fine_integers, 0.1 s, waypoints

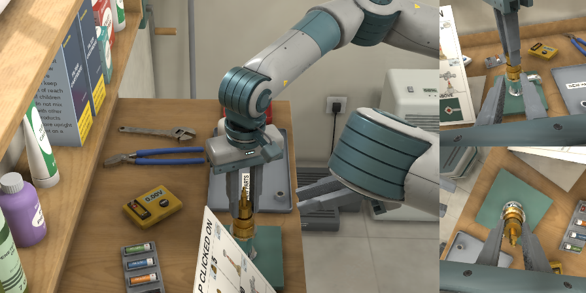R 676 61 987, 0 0 -100, 86 51 0, 29. L 566 45 1010, 90 14 -42, 16 -99 0, 26. Base. Camera 554 853 1775, 16 -76 -62, -98 -20 -1
67599,6056,98700,-15473,-27294,35,2904,56552,4466,101017,-25739,-2057,-16424,2625,0,0,0

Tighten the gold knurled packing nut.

67593,6066,98725,-21676,-22760,123,0,56571,4422,101010,-25739,-2053,-16419,2625,-9,77,2
